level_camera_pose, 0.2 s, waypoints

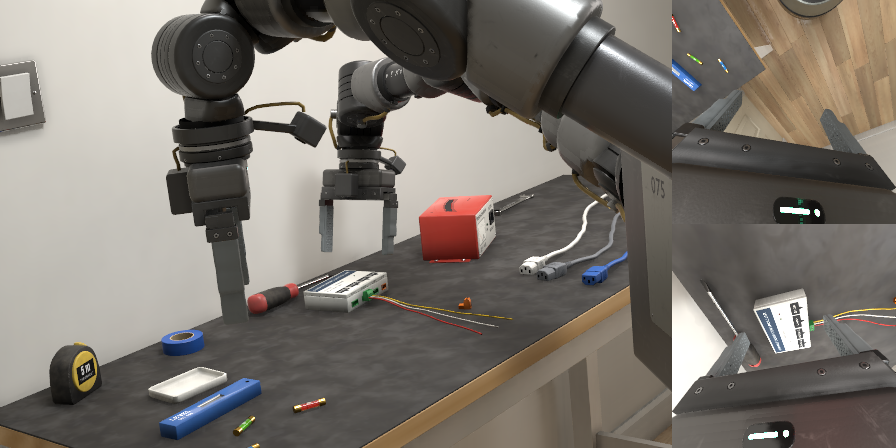R -17 423 1728, -14 97 -22, 84 0 -55, 104. L -121 263 962, 0 100 0, 7 0 -100, 110. Camera 1300, -3 22 98, 99 12 0
R496606682486597478584500445104 L470566490500600500507500400110

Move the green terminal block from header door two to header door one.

R496606682486597478583500445104
